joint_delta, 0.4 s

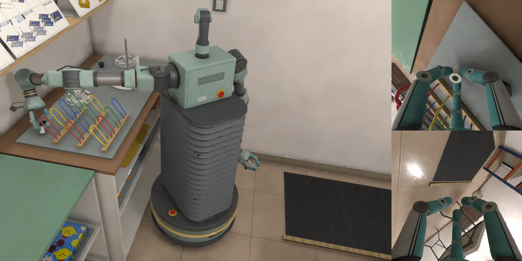R joints 18 28 -126 64 -139 76 10, -90 -395 357, -62 -54 -57, -38 -42 82, 22, tips 0 -19 146, 16 10 147, -16 10 147. L joints 101 71 -127 41 -127 125 -48, 273 733 808, -50 0 -86, 75 49 -44, 19, tips 0 17 146, 15 -9 146, -16 -9 146. Torso joints 241. Base. Camera -1172 782 1781, 67 -43 -60, -51 -86 5

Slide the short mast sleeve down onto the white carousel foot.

R500500500500500500500501t500500500i501500500m499500500 L512368490462466589650485t500496498i494502498m507503497 B500500500
